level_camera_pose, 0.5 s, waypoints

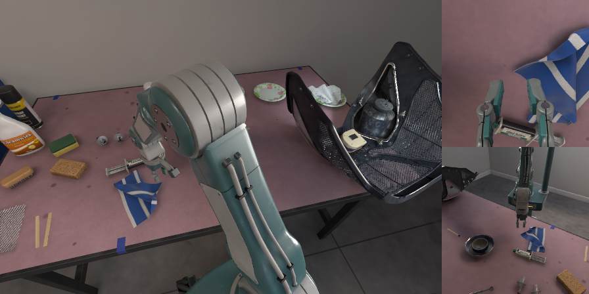R -205 611 411, 0 100 1, -59 0 -81, 25. Camera 1480, 0 75 66, 100 0 0
R449653353500600501441500419025

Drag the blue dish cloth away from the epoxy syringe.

R445667355499600500445499417025
